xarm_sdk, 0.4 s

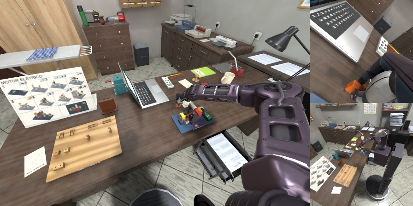R 574 -274 93, 0 0 -100, 100 9 0, 1, tips 13 30 104, 14 49 105, 5 38 53, -9 35 47, -18 35 43. Base. Head -13 46. Camera 130 -20 609, 68 -15 -72, -22 -98 0
arm.set_servo_cartesian([573.6, -273.6, 92.5, -179.9, 0.1, 95.1])
arm.set_gripper_position(14)
arm.move_thumb(13.1, 29.6, 104.5)
arm.move_index(13.7, 49.1, 105.3)
arm.move_middle(5.4, 38.0, 52.5)
arm.move_ring(-8.8, 35.3, 47.0)
arm.move_little(-18.5, 35.3, 43.0)
base.move(0.0, 0.0, 0.0)
head.move(-12.5, 45.8)

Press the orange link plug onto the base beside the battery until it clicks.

arm.set_servo_cartesian([602.0, -334.1, 106.5, -178.9, -0.3, 95.6])
arm.set_gripper_position(0)
arm.move_thumb(14.1, 41.4, 100.3)
arm.move_index(15.2, 38.3, 101.5)
arm.move_middle(5.3, 37.5, 53.2)
arm.move_ring(-8.9, 35.4, 46.7)
arm.move_little(-18.1, 35.4, 43.1)
base.move(0.1, -0.1, 0.0)
